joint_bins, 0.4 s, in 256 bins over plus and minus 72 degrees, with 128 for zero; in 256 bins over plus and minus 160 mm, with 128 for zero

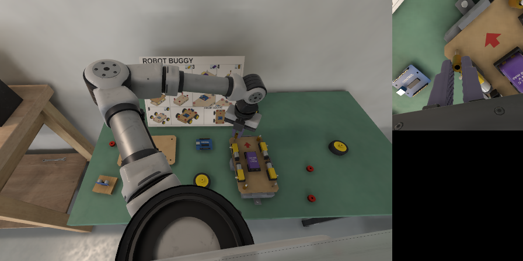R joints -29 99 98 122 86 78 122, 591 -215 94, 0 -1 -100, -57 -82 1, 12. Torso joints 652. Base. Head -7 54. Camera 242 -9 634, 58 -7 -81, -13 -99 0

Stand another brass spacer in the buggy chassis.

129 125 133 128 133 125 127 0 128 128 128 128 128 128
